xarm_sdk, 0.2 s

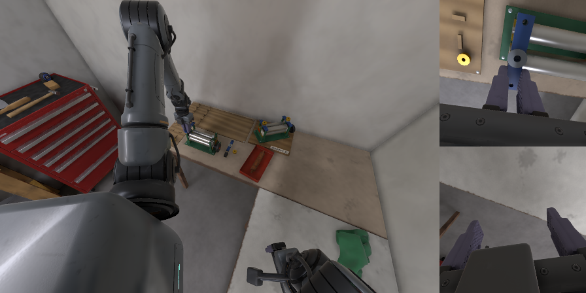R 319 24 243, 0 0 -100, 0 -100 0, 94. L 67 713 125, 0 0 -100, 84 -55 0, 17. Base. Head 82 52. Camera 171 74 754, 9 61 -79, 99 -14 0
right.set_servo_cartesian([319.4, 23.9, 242.9, 180.0, 0.0, 0.0])
right.set_gripper_position(850)
left.set_servo_cartesian([66.7, 713.3, 124.6, -179.9, 0.2, 57.0])
left.set_gripper_position(154)
base.move(0.0, 0.0, 0.0)
head.move(81.7, 52.2)

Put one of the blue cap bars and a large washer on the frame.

right.set_servo_cartesian([319.5, 24.0, 242.9, 180.0, 0.0, 0.0])
left.set_servo_cartesian([66.7, 713.2, 120.6, -179.9, 0.1, 57.0])
left.set_gripper_position(1)
head.move(81.6, 52.2)
